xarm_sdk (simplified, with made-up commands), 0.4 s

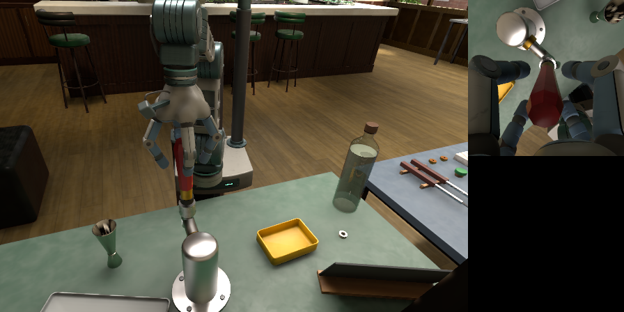R 488 -62 1226, 8 -2 -100, -98 -16 -8, 64, tips 0 -41 158, 41 0 158, 0 41 157, -41 0 158. Base. Camera 987 -54 1556, -82 16 -55, 17 98 4
arm.set_servo_cartesian([487.8, -61.6, 1225.7, -175.4, -1.8, -81.2])
arm.set_gripper_position(337)
arm.move_thumb(0.0, -41.1, 157.6)
arm.move_index(40.9, 0.0, 157.7)
arm.move_middle(0.0, 41.5, 157.5)
arm.move_ring(-40.8, 0.0, 157.7)
base.move(0.0, 0.0, 0.0)

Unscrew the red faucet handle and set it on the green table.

arm.set_servo_cartesian([488.8, -60.9, 1193.2, -179.5, -0.2, -81.1])
arm.set_gripper_position(206)
arm.move_thumb(0.0, -26.6, 157.7)
arm.move_index(31.8, 0.0, 157.6)
arm.move_middle(0.0, 28.8, 157.6)
arm.move_ring(-31.7, 0.0, 157.7)
